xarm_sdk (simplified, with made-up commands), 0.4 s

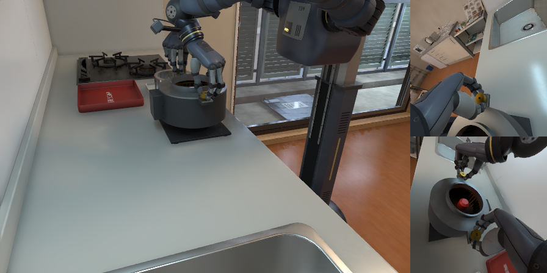R 521 -21 159, 0 0 -100, 61 79 0, 19, tips 15 30 124, 24 64 125, 6 63 125, -10 43 56, -22 42 51. L 519 216 159, 1 1 -100, 53 -85 0, 18, tips 14 -31 124, 24 -64 125, 6 -64 125, -10 -43 56, -22 -42 51. Base. Camera 784 979 454, -29 -83 -47, -95 32 2
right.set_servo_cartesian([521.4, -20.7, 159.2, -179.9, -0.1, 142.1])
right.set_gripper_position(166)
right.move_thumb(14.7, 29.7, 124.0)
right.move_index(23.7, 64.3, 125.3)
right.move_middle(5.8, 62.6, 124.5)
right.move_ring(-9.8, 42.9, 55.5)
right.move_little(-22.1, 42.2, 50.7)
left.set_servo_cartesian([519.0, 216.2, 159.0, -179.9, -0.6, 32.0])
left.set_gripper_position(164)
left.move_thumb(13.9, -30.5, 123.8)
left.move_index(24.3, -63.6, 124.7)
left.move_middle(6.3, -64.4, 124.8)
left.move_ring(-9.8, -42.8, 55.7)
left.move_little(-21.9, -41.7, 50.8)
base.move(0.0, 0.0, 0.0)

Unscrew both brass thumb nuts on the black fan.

right.set_servo_cartesian([520.7, -18.9, 159.0, -179.9, -0.1, 141.6])
right.set_gripper_position(153)
right.move_thumb(14.7, 28.6, 124.0)
right.move_index(23.7, 65.3, 125.2)
right.move_middle(5.8, 63.7, 124.5)
right.move_ring(-9.9, 43.0, 55.2)
right.move_little(-21.7, 42.2, 50.9)
left.set_servo_cartesian([519.1, 216.1, 159.9, -179.9, -0.1, 31.5])
left.set_gripper_position(47)
left.move_thumb(14.0, -29.5, 123.8)
left.move_index(25.1, -63.7, 124.7)
left.move_middle(6.3, -65.4, 124.8)
left.move_ring(-9.9, -43.0, 55.4)
left.move_little(-21.5, -41.7, 50.8)
base.move(-0.1, 0.0, 0.0)
